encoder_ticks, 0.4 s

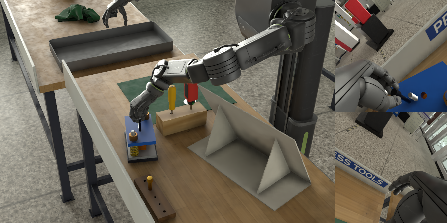R joints 95 82 -99 101 72 -53 31, 525 -446 295, 0 0 -100, 99 -10 0, 64, tips 13 1 105, 20 77 105, 5 78 106, -8 34 55, -18 33 50. L joints 84 20 -115 93 39 -64 101, 560 44 140, 2 0 -100, -99 -10 -2, 9, tips 12 -29 105, 20 -51 106, 6 -50 105, -8 -35 51, -18 -34 46. Torso joints 897. Base. Camera 873 1370 1093, -25 -79 -56, -95 31 -1
3130,2985,919,3192,2868,1450,2398,64,13,1,105,20,77,105,5,78,106,-8,34,55,-18,33,50,2998,2281,744,3106,2488,1315,3199,9,12,-29,105,20,-51,106,6,-50,105,-8,-35,51,-18,-34,46,897,0,0,2048

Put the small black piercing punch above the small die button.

3129,2985,918,3192,2867,1451,2399,64,13,1,105,20,77,105,5,78,106,-9,34,55,-17,33,49,2972,2269,726,3076,2462,1338,3215,0,13,-35,104,19,-47,105,6,-48,104,-8,-35,51,-18,-34,46,897,0,0,2048
